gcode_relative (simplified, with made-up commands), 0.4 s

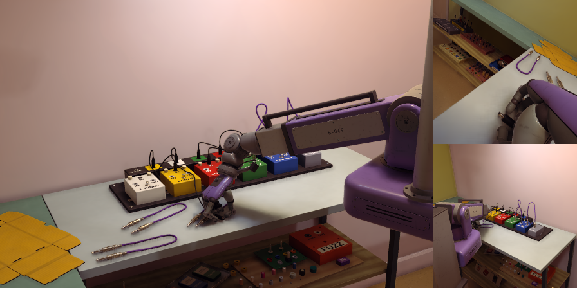R 543 170 -1, -20 3 -98, 23 97 -2, 9, tips 17 28 104, 17 68 105, 7 36 85, -9 31 77, -18 32 68. Base. Camera -451 1340 797, 61 -71 -34, -76 -65 -2

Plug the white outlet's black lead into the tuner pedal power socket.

G91 G1 X2.8 Y-1.0 Z22.7 A1.6 B5.4 C-2.0 S8.7
M100 (little) -0.1 0.5 1.7
